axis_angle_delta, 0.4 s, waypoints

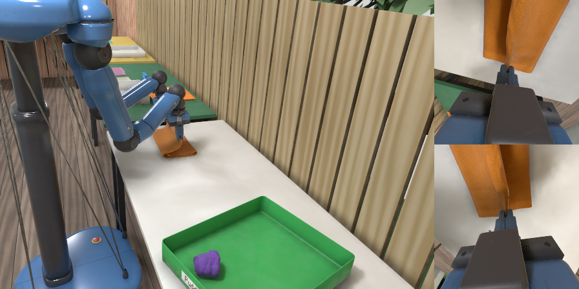R 472 -18 874, 11 6 -99, 98 -14 10, 5. L 495 213 875, 16 0 -99, -98 9 -16, 5. Base. Camera -138 -1388 1557, 46 78 -43, 87 -48 7

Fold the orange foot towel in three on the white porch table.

right position: 3.9 -0.3 -4.8; rotation: -0.47 0.86 0.18 7.4; gripper: 0.0
left position: 3.8 -0.5 -4.8; rotation: 0.02 0.99 -0.16 8.4; gripper: 0.0
base: 0.1 0.0 0.0
